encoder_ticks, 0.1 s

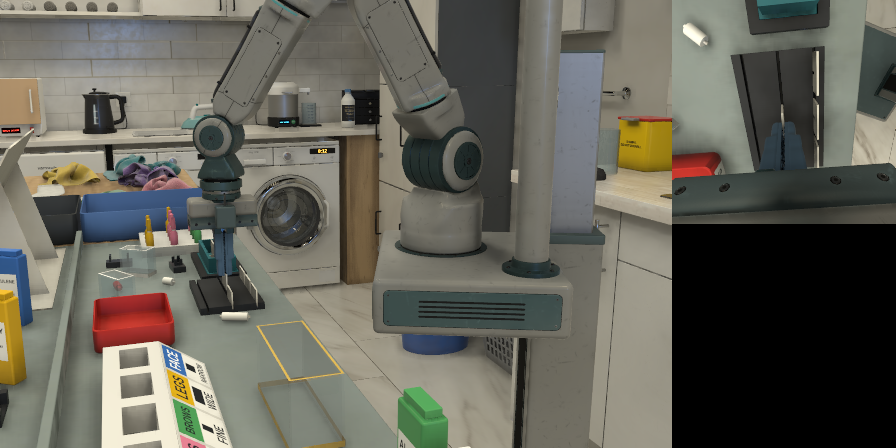R joints -44 26 -30 128 24 32 62, 428 126 53, 0 0 -100, -91 -40 0, 1. Torso joints 537. Base. Camera 110 1258 381, 11 -97 -21, -99 -11 -1
1543,2341,1710,3500,2326,2410,2756,1,537,0,0,2048

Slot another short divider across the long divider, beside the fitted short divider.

1515,2287,1672,3485,2266,2472,2779,0,537,0,0,2048
